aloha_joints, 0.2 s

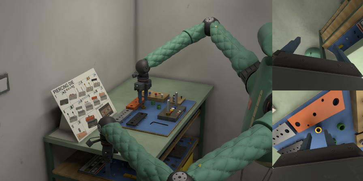R joints -34 113 18 112 101 -66 -111, 650 -544 70, -1 0 -100, -63 -77 0, 43. L joints 71 33 -75 95 74 -96 59, 814 91 -3, 0 0 -100, 0 -100 0, 110. Torso joints 585. Base. Camera 681 1643 960, 0 -94 -35, -100 0 0
[1.239, 0.570, -1.302, 1.660, 1.294, -1.673, 1.038, 1.00, -0.591, 1.969, 0.307, 1.953, 1.771, -1.160, -1.937, 0.39, 0.585, 0.000, 0.000, 0.000]

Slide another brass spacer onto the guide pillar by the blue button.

[1.239, 0.570, -1.302, 1.661, 1.294, -1.673, 1.038, 1.00, -0.617, 1.971, 0.305, 1.952, 1.754, -1.131, -1.928, 0.39, 0.585, 0.000, 0.000, 0.000]
